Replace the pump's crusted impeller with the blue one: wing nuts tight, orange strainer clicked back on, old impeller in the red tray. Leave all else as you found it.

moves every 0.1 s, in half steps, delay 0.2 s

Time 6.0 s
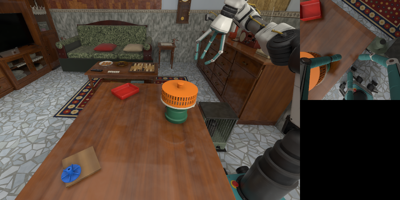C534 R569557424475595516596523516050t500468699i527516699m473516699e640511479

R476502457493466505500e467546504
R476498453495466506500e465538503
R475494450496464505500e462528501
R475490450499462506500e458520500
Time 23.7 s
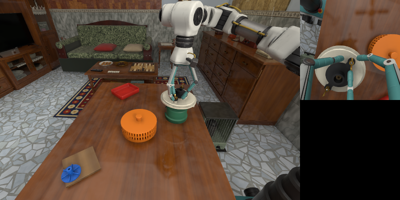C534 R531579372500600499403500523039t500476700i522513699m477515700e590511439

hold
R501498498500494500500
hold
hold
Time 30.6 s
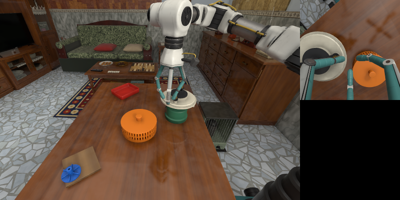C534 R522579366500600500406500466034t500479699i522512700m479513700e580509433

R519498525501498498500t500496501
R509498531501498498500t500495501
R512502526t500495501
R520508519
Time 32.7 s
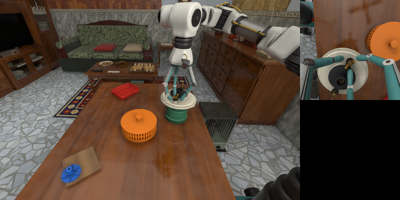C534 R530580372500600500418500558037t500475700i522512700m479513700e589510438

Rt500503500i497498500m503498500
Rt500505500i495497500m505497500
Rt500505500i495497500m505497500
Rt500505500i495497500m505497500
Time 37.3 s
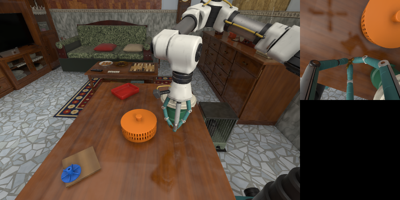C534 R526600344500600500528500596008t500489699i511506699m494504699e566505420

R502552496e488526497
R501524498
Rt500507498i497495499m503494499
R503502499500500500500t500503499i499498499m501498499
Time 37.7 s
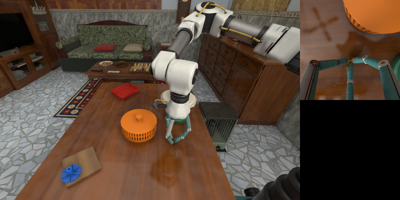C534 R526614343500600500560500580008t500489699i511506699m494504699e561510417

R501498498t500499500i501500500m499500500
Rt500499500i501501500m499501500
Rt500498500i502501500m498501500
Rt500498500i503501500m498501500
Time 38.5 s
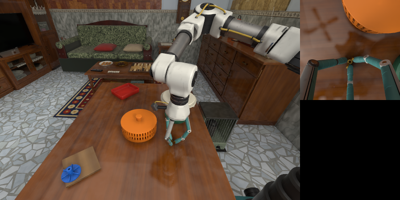C534 R526617343500600500561500579017t500484699i515508699m490507699e561510417

Rt500499500
hold
Rm499500500
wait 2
R501472498
R501444498500502500500t500497500i502502500m498502500
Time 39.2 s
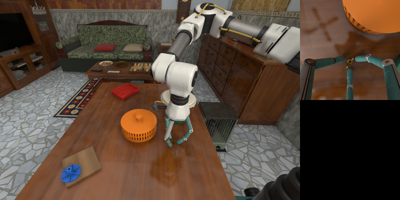C534 R526616343500600500561500579031t500478699i519511699m481511699e561510417

R503412499500510500500
R505392503500520500500
R507378512500536500500m499500500e544446519
R509372522500550500500e551446523
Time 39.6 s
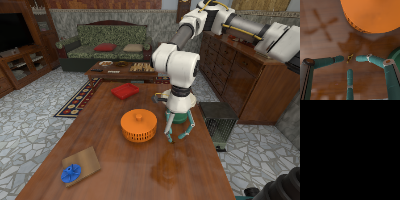C534 R526606343500600500563500577036t500476699i521512699m479512699e563507418

R516378541500562500500
R521386557501570498500
R526404579501574498500
R530422594501574498500
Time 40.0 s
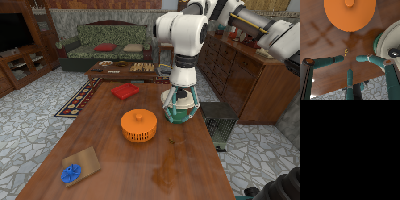C534 R528585348499600499584501554036t500475699i521512699m479512699e572498422

R534444610501572498500e599514566
R538460618501572498500
R539474621503572499500
R539486621502570501500
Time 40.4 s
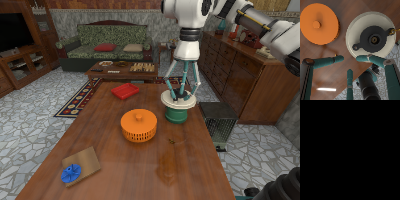C534 R533572366500600499599500512036t500475699i521512699m479512699e588497433

R537494620503560499500
R536502613501546498500
R527514586503530499500
R517524553
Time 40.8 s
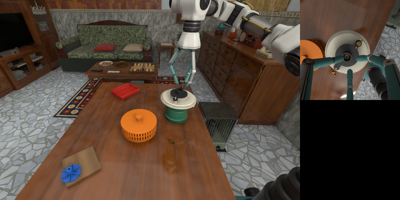C534 R539570388499600499596500472036t500475699i521512699m479512699e606506444

R507520521
hold
hold
R504498497500500500500
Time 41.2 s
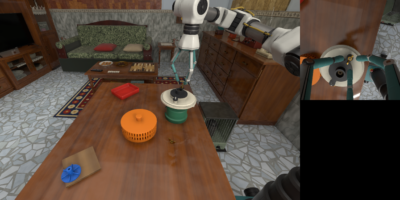C534 R542573397500600500593500462036t500475699i521512699m479512699e614515448

hold
hold
R503508490500498500500t500503500i499499500m502499500
R501518485500496500500t500505500i494496500m504498500
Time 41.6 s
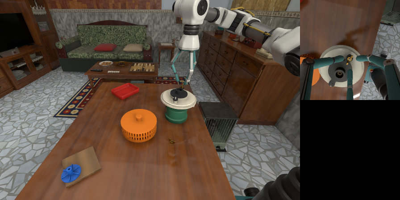C534 R542574398500600500593500462036t500475699i521512699m479512699e614515448

R502528486t500505500i492495500
R502528492500490500500t500505500i497498500m504498500
R506520496500462500500t500505500i497498500m504498500
R507508499500430500500t500501500i499500500m501500500
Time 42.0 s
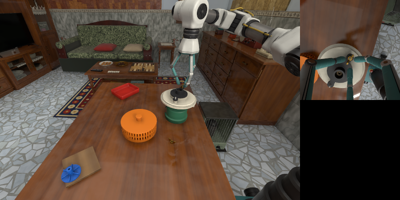C534 R542577396500600500593500464025t500481699i515509699m482510699e613515448

R507500499500408500500t500505498i492495498m507496498
R506498501502400501500t500501500i499500500m501499500
R507498503500396500500t500505498i495497498m506496498
R507498503500396500500t500512496i488492495m513492495
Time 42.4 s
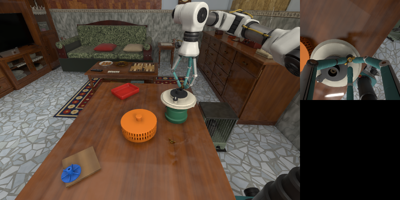C534 R543579396500600500600500505015t500485699i511507698m488507698e614517448

R505498503500396500500t500518493i481488491m520489491e510510503
R505498503500404500500t500515495i485490493m514492494
R506496501500446500500t500507497i492494496m501500499
R505496498500492500500t500496500i505501500m489506503
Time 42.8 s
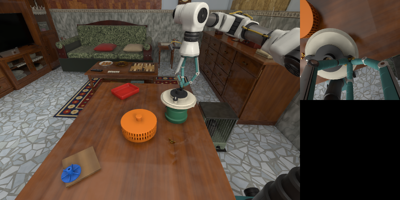C534 R543579397500600500582500557002t500488697i507506697m499500694e615519448

R501498498500514500500t500488502i513506502m481511505
R496498498t500487502i515508503m482511505
R492498498500498500500t500491502i510506503
R492498498500488500500t500498501i503502501
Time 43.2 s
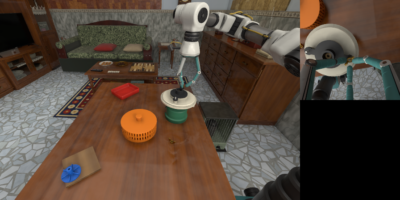C534 R544579397500600500571500571023t500480699i515509698m485508698e615519449

R495498497
Rt500501500
R501498498
hold
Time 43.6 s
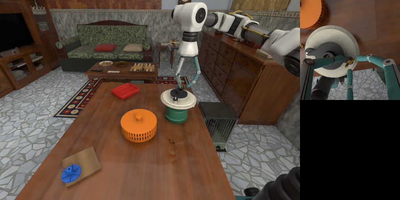C534 R542580398500600500567500574036t500476700i521512700m479512699e614519448

hold
R513496504500498500500
R522496509500496500500
R521498508
R514498502
R515498496
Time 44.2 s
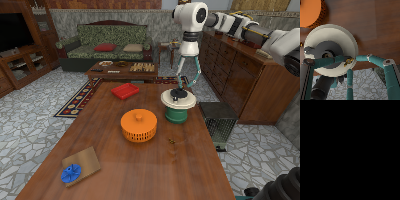C534 R544579398500600500566500575036t500476700i521512700m479512699e616520449

R526496493500502500500
R533496500500504500500
R534498512500504500500
R524498525500504500500
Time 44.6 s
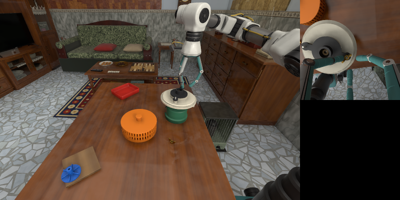C534 R546579399500600500566500575037t500474700i521512700m479512699e618522449

R514498531500504500500t500503499
R498496532502504501500
R486498529502506501500t500503499
R475496519t500503499
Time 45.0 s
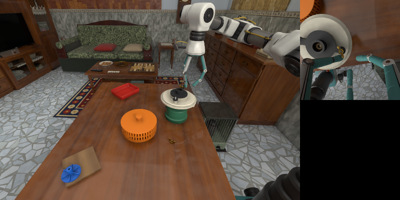C534 R551579402500600499568501574037t500474700i521512700m479512699e623526450

R469498509500504500500
R467496495500504500500e477476493
R468498483500506500500t500498501
R476496471t500497501
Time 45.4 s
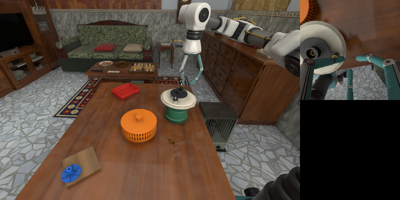C534 R547579407500600500570500572034t500479698i521512700m479512699e622525450

R489498463500504500500t500495501
R503498461500504500500t500495501
R516496463500504500500t500495501
R527496471500504500500t500496501
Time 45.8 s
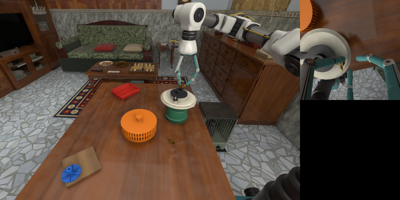C534 R543579403500600500572500570034t500479699i521512700m479512699e617520449

R536496482500504500500
R540498495500504500500
R539498508500504500500t500501500
R528498520500504500500t500503500
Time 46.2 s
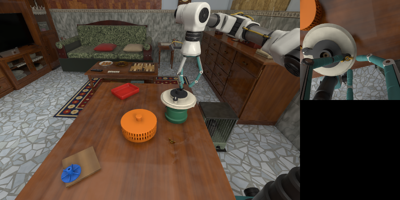C534 R546579398500600500574500568038t500472700i521512700m479512699e617520449

R519496529500504500500t500504500
R506498534500504500500t500505499
R493498532500504500500t500506499
R480498524500504500500t500505499
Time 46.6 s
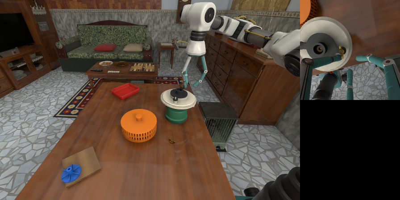C534 R551579401500600500575500566039t500472701i521512700m479512699e623525450

R471496515502506501500
R466496501
R468496489502504501500t500499500
R474498476500504500500t500497500
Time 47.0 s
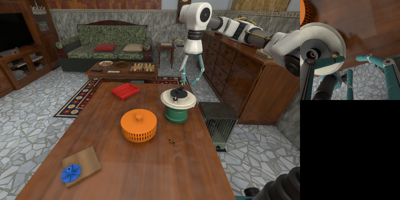C534 R548579406500600499577501564034t500479699i521512700m479512699e623526450

R483498467500506500500
R496498462t500495501e485482495
R508496460500504500500t500495501
R523496467500504500500t500495501
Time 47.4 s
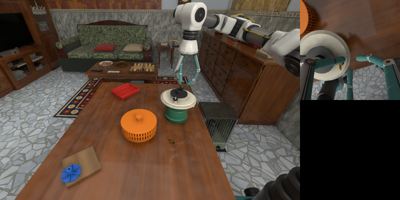C534 R544579404500600500578500562033t500480699i521512700m479512699e618522449

R533496474500504500500
R537496489500504500500
R539496501500504500500
R532498516500504500500t500502500
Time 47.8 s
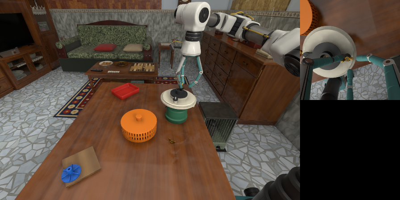C534 R546579398500600500580500560038t500473700i521512700m479512699e617520449

R525498526500504500500t500504499
R511498532500504500500t500505499
R500498533500504500500t500506499
R484498528500504500500t500505499
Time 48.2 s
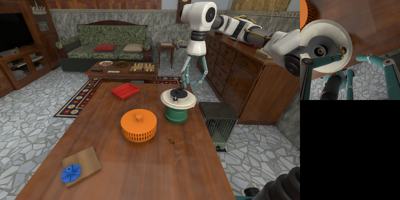C534 R551579400500600500582500558039t500471700i521512700m479512699e622524450

R474498521500504500500
R467496508502504501500
R467496495502506501500
R470496479t500498501
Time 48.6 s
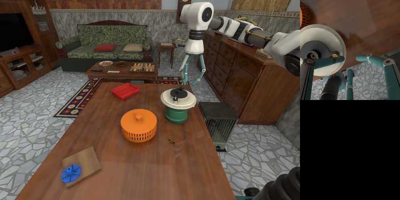C534 R549579405500600499583501556034t500478699i521512700m479512699e624526450

R477498469500504500500t500497501
R489498463500504500500t500495501
R503498461500504500500t500495501
R517496464500504500500t500495501
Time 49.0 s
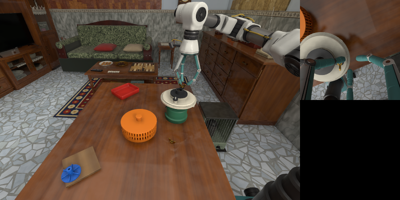C534 R544579403500600500585500553033t500480699i521512700m479512699e618522449

R530496470500504500500t500496501
R536496482500504500500
R538498494500504500500
R535498510500504500500t500502500
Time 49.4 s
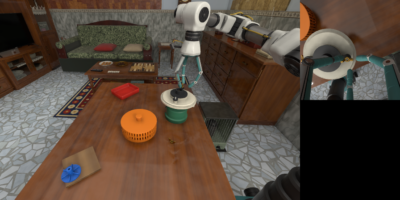C534 R545579398500600500586500551038t500473700i521512700m479512699e616520449

R530498521500504500500t500504499
R519498529500504500500t500505499
R506498534500504500500t500506499
R490496531500506500500t500505499
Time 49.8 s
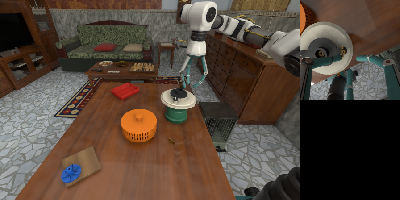C534 R551579398500600500587500549039t500471701i521512700m479512699e621524450

R479496525t500504499
R469496514500504500500
R466498501500504500500e480478495
R469498487500506500500t500498501
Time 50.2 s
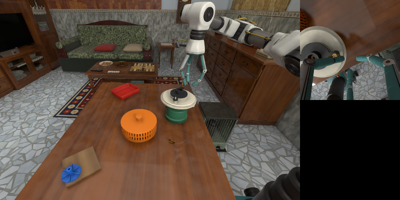C534 R551579404500600500589500546034t500478699i521512700m479512699e624526450

R474498476t500496501
R487498467502504501500t500495501
R496498462502504501500t500494501
R493502468t500495501
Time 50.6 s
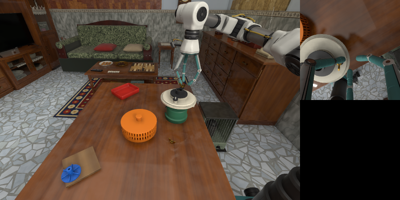C534 R545579403500600500590500544033t500480699i521512700m479512699e619522449

R487506476t500496501
R487506485
R493502492t500501500
hold
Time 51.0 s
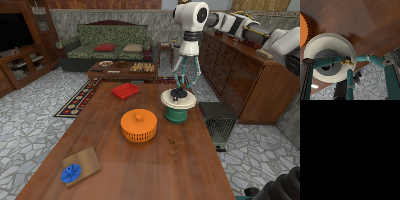C534 R543580398500600500591500542037t500474700i521512700m479512699e615519448

hold
Rt500501500
R503498499500502500500
R503496499500516500500
R503496499500528500500
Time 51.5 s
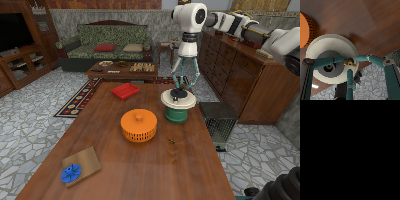C534 R542580398500600500591500542036t500475700i521512700m479512699e614518448

R501496498500526500500
R502498496
hold
Rt500504500i497498500m502499501
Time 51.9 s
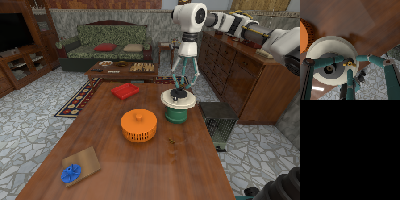C534 R542580398500600500595500531036t500475700i521512700m479512699e614518448

Rt500506500i495497500m504498501
Rt500506500m504498500
Rt500506500i495497500m506497500
Rt500506500i495497500m505497500
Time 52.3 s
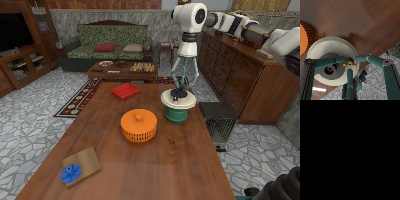C534 R542580398500600500596500529030t500479700i519511700m481511700e614518448

Rt500506500i495497500m505497500
Rt500501500i495497500m505497500
Ri495497500m505497500
Rt500500499i495497500m505497500
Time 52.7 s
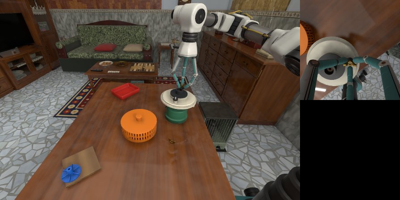C534 R542580398500600500596500529016t500486700i512507700m487508700e614518448

Rt500505498i497499498m504498498
Rt500509497i492496496m508495496
Rt500513496i488494494m513492494
R504496497500492500500i488493495
R502496496500454500500t500509497e506500501
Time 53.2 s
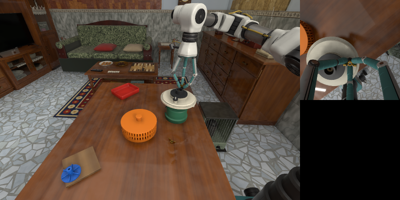C534 R542580398500600500596500529012t500486699i510505700m490506700e614518448

R502496496500410500500i489494496
R502496496500380500500
R504496497500376500500
R504498497500410500500e508500502
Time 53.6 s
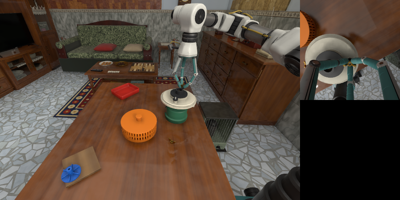C534 R542580398500600500586500551008t500489699i508504699m490506700e614518448

hold
hold
hold
Ri488496495m511490494
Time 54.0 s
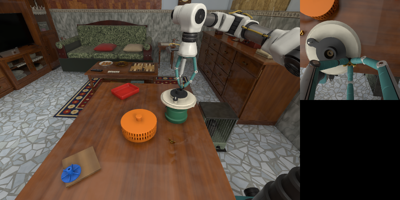C534 R542580398500600500546500589008t500489699i509504699m491506700e614518448

R503496499
R504492497i489496496m510491495
R504486497
R504484497
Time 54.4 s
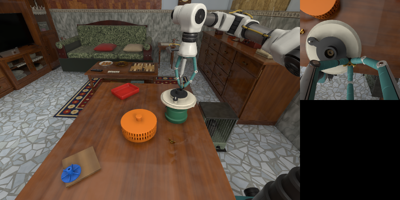C534 R542580398500600500543500590008t500489699i508504699m491506699e614518448

R502484496t500508498i490497497
R501488498
R501492498t500507498
hold
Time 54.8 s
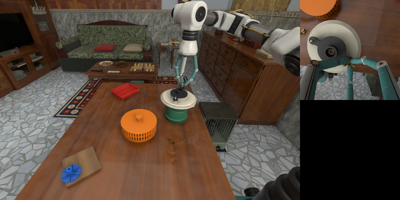C534 R542578398500600500543500590008t500489699i508504699m490506699e614517448

hold
hold
R502474483500502500500
R504452464500506500500
R504448428502518501500
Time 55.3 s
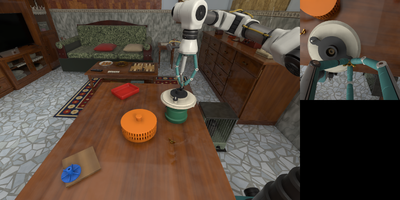C534 R542578398500600500543500590008t500489699i508504699m490506699e614517448

R506464401502532501500m510492496
R505490380500544500500
R505510374498552499500e434450466
R506530376498556499500e432454462
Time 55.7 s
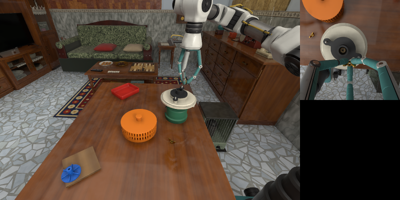C534 R542571388500600501552500586008t500489699i508504699m490506699e608511445

R506544381499558502500e430456457
R507562388499560502500i492496497m511493496e426468455
R508574397497560501500e424478450
R506588410497560501500
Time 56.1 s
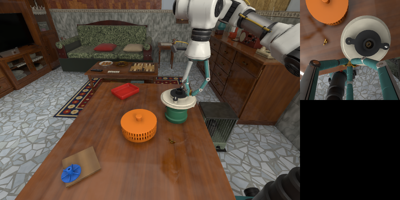C534 R543574369500600501574499568008t500489699i507505699m489506700e594501438

R504598422497558501500
R505606436497554501500
R505612449499548502500
R503610466499536502500e443548475
